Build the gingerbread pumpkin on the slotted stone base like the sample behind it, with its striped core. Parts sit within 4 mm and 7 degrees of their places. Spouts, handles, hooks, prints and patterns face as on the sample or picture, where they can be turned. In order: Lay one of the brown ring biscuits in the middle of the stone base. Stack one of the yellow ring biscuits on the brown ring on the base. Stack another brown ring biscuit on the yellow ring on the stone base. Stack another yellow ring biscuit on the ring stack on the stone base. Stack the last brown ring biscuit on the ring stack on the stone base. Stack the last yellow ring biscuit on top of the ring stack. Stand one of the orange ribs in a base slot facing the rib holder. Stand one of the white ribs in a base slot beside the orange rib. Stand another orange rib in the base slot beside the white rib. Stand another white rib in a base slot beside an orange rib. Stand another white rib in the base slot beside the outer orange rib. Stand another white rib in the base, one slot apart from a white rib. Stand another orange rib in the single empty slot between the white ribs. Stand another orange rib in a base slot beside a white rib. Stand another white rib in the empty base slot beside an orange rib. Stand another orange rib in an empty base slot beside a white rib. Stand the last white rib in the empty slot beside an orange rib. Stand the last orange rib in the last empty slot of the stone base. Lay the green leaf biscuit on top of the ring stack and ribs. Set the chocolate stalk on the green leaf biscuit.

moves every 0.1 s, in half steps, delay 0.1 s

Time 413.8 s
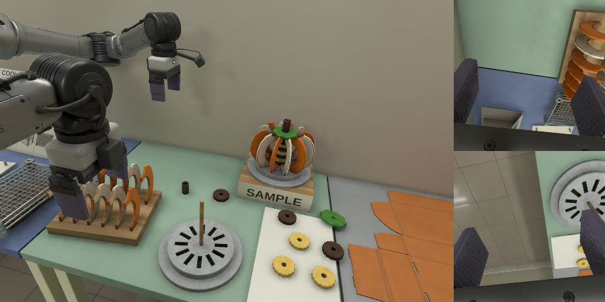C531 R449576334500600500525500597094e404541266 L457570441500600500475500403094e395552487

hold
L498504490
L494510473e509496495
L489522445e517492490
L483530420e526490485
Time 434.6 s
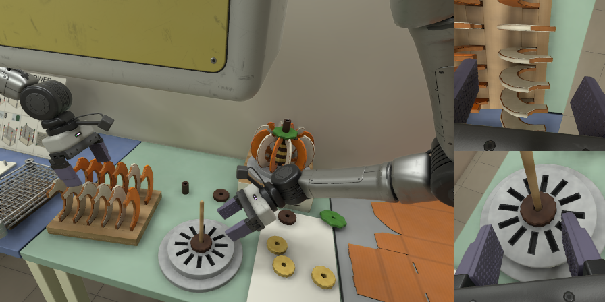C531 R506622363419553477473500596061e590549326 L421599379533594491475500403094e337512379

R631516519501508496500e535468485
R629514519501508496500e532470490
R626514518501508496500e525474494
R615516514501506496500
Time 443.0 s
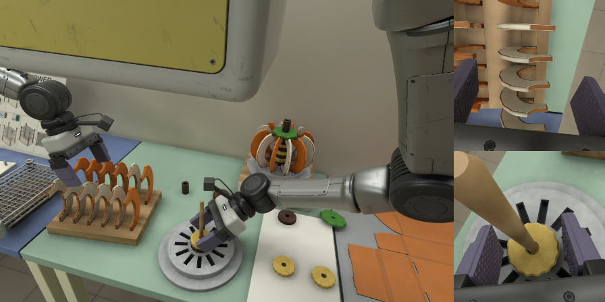C531 R487628360421557476470500595061e577558329 L421599379533594491475500403094e337512379

R538436521500510498500e554462501
R569462538501518498500e555462488
R595498548501526498506e548470478
R607518556501530496500
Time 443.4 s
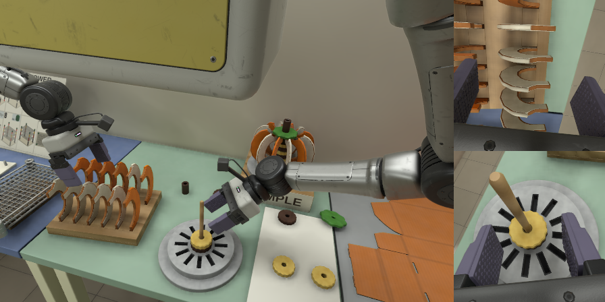C531 R497618365421558483479500598061e587551329 L421599379533594491475500403094e337511379

R609520557499530496500
R607518557499528496500
R609520557501528496500
R609520557501530496500
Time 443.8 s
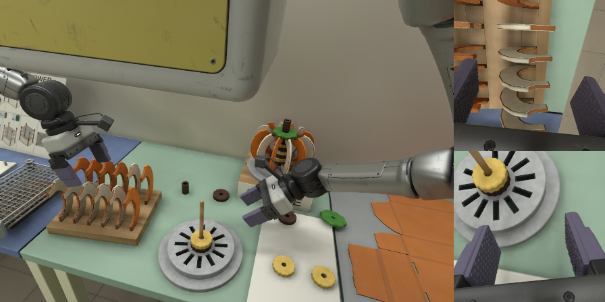C531 R519622377420561499499500600067e594547324 L421599379533594491475500403094e337512379

R609520557499530496500
R604518554499528494500
R593518549499524496500
R564526533501518498500
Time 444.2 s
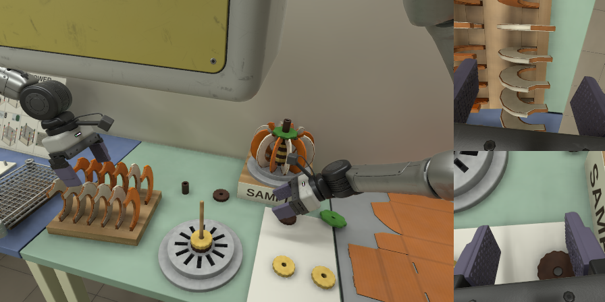C531 R543626389424563516521500598067e597545322 L421599379533594491475500403094e337512379

R531530517500510498500
R507522504
R500508502
hold
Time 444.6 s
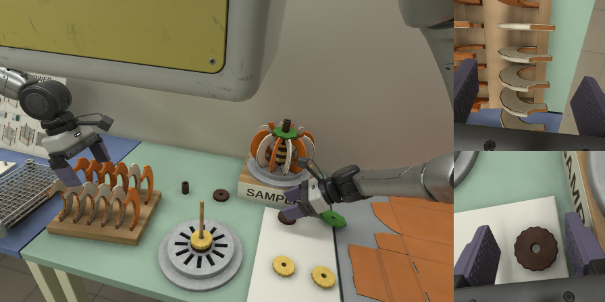C531 R547631391425564519526501597067e594546323 L421599379533594491475500403094e337512379

hold
hold
hold
R500516500
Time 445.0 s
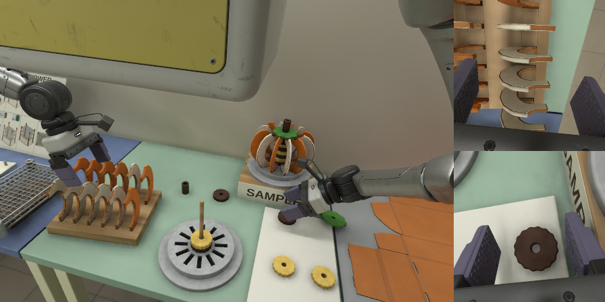C531 R547631391426564519525500597067e594546323 L421599379533594491475500403094e337512379

R500532502502500500500
R498540500
R500536500
R500522500500500500500
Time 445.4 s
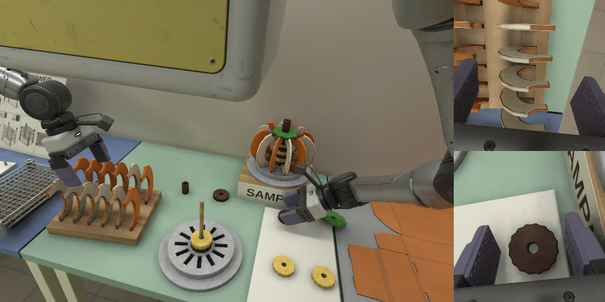C531 R547637391426564520525500597067e591550324 L421599379533594491475500403094e337512379

hold
hold
R502500500500500500479
hold
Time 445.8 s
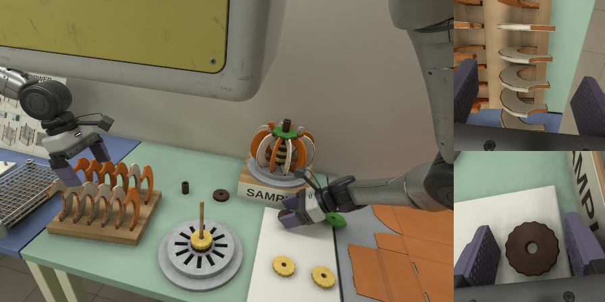C531 R547639392426564520525500597067e589551325 L421599379533594491475500403094e337512379

hold
hold
hold
hold
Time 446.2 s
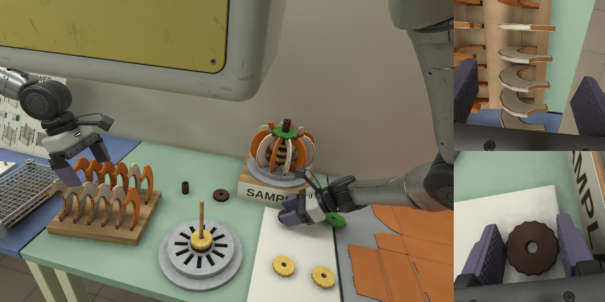C531 R547639392425564520525500597052e588551325 L421599379533594491475500403094e337512379

hold
R500500500500500500492
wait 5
R498480499
R490456494500498500500e534472489
R464436480500490500500
R433428465500484500500
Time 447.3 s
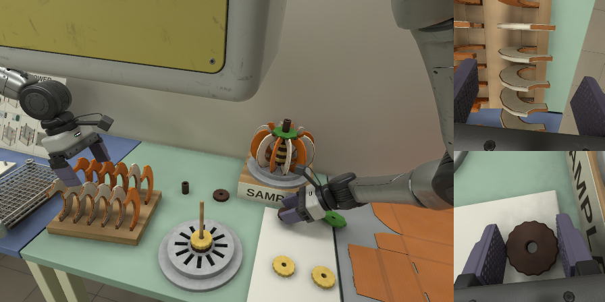C531 R546635391426564519525500597052e592549324 L421599379533594491475500403094e337511379

R408426455500478500500
R402426448500476502500
R403426450500476502500
R400426449498476500500
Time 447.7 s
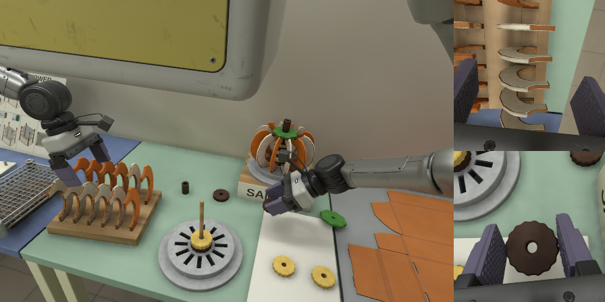C531 R530620383424564509512499599052e599542322 L421599379533594491475500403094e337512379

R400426449498476500500
R400426449500476502500
R400428449500476502500
R402430448500476500500
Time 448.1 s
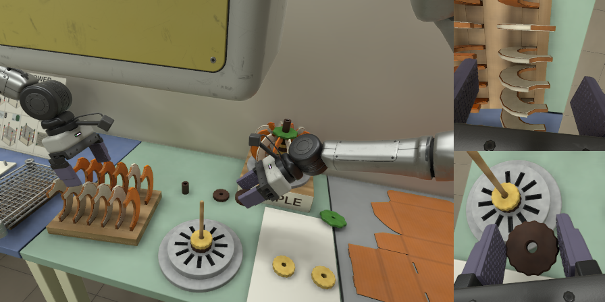C531 R510605372423564497495499600052e600540325 L421599379533594491475500403094e337511379

R402440448500476500500e470524536
R410460453498478500500
R438496466498486500500
R469524485500494500500
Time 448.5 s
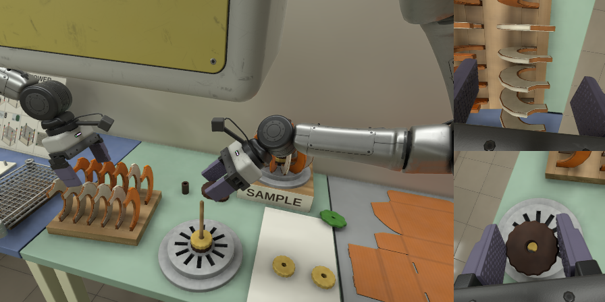C531 R490593362425564484479500598052e595544331 L421599379533594491475500403094e337512379

R495526495500498500500
R500512500
hold
hold
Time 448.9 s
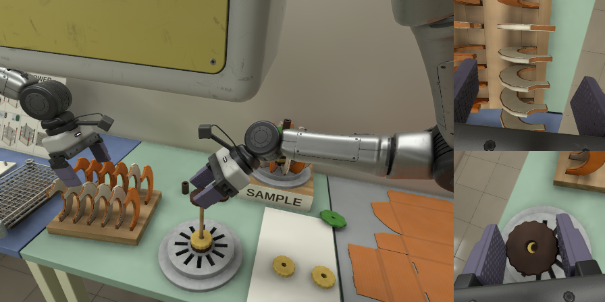C531 R487596360425564481476500597052e592547332 L421599379533594491475500403094e337512379

R500510500
R500522500
R500542500500500502500
R500562500
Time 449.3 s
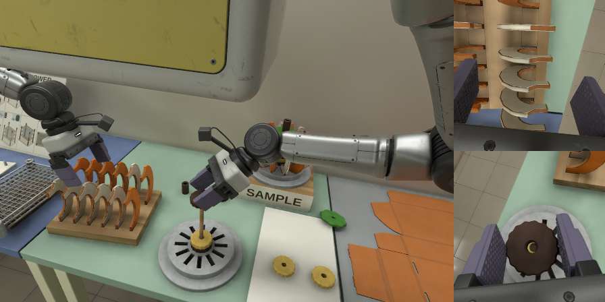C531 R486599360425564482476500597052e590549331 L421599379533594491475500403094e337512379

R502586500
R500598498
R500592500
R500576500e470520503
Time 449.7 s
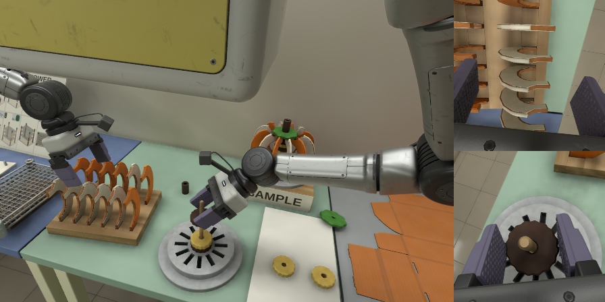C531 R486617360425563481476499597052e584554330 L421599379533594491475500403094e337512379

R502554500
R502532500
R502514500
hold
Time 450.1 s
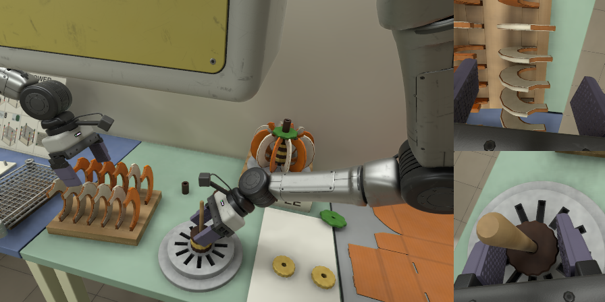C531 R487626360425563482476499597052e581556331 L421599379533594491475500403094e337512379

hold
hold
R500500500500500500510
R500500500500500500509
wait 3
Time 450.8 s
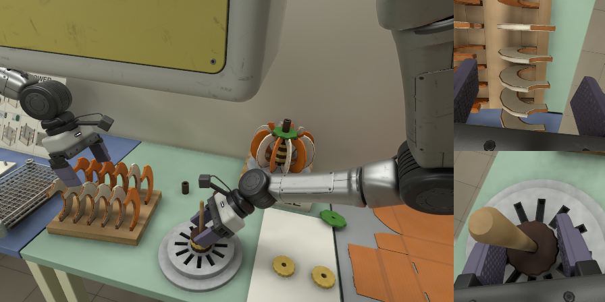C531 R487627360425563482476499597052e581556331 L421599379533594491475500403094e337512379

hold
hold
hold
R500480500
R504458501
